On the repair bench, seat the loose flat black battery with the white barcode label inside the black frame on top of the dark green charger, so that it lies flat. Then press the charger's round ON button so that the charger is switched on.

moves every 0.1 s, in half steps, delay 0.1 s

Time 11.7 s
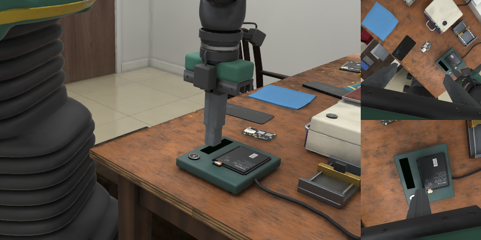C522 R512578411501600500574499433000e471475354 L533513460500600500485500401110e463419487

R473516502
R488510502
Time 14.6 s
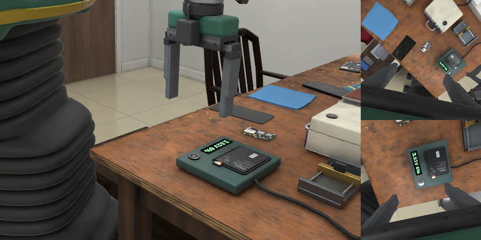C522 R505561411501600500574500433110e465464350 L533514460500600500485500401110e463419486

hold
hold
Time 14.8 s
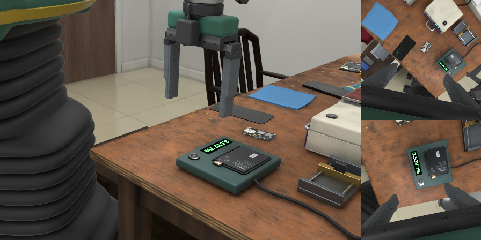C522 R505561411501600500574500433110e465464350 L533514460500600500485500401110e463419487

hold
hold
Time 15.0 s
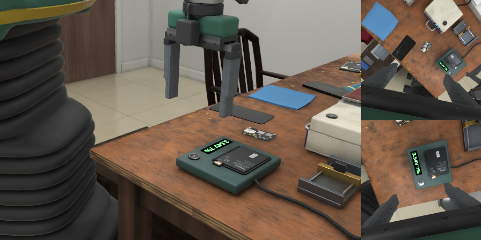C522 R505561411501600500574500433110e465464350 L533514460500600500485500401110e463419487

hold
hold
